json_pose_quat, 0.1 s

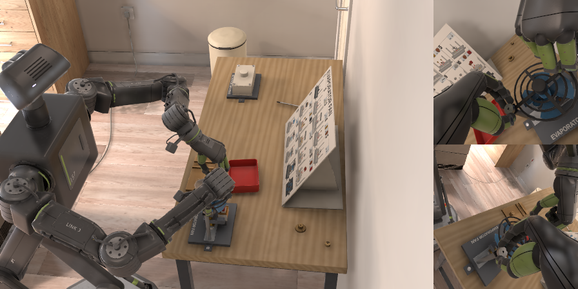R 481 -30 1009, -1 0 -100, -48 88 0, 12, tips 16 34 124, 24 61 125, 6 60 125, -10 40 65, -22 39 58. L 477 111 1008, 1 -1 -100, -99 10 -1, 13, tips 15 -31 124, 24 -59 124, 6 -59 124, -10 -40 65, -21 -39 59. Base. Camera 781 -1083 2193, -18 74 -65, 98 18 -7
{"right": {"position": [0.481, -0.030, 1.009], "rotation": [0.004, 0.246, -0.969, 0.000], "gripper": 0.012, "thumb": [0.016, 0.034, 0.124], "index": [0.024, 0.061, 0.125], "middle": [0.006, 0.060, 0.125], "ring": [-0.010, 0.040, 0.065], "little": [-0.022, 0.039, 0.058]}, "left": {"position": [0.477, 0.111, 1.008], "rotation": [0.001, -0.670, 0.742, -0.006], "gripper": 0.013, "thumb": [0.015, -0.031, 0.124], "index": [0.024, -0.059, 0.124], "middle": [0.006, -0.059, 0.124], "ring": [-0.010, -0.040, 0.065], "little": [-0.021, -0.039, 0.059]}, "base": [0.000, 0.000, 0.000]}

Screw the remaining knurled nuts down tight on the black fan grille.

{"right": {"position": [0.480, -0.031, 1.010], "rotation": [0.001, 0.057, -0.998, 0.003], "gripper": 0.000, "thumb": [0.016, 0.048, 0.119], "index": [0.023, 0.055, 0.123], "middle": [0.006, 0.054, 0.123], "ring": [-0.010, 0.040, 0.062], "little": [-0.020, 0.039, 0.056]}, "left": {"position": [0.476, 0.112, 1.009], "rotation": [-0.001, -0.517, 0.856, -0.002], "gripper": 0.000, "thumb": [0.016, -0.047, 0.119], "index": [0.022, -0.054, 0.123], "middle": [0.005, -0.053, 0.122], "ring": [-0.010, -0.041, 0.063], "little": [-0.020, -0.039, 0.056]}}
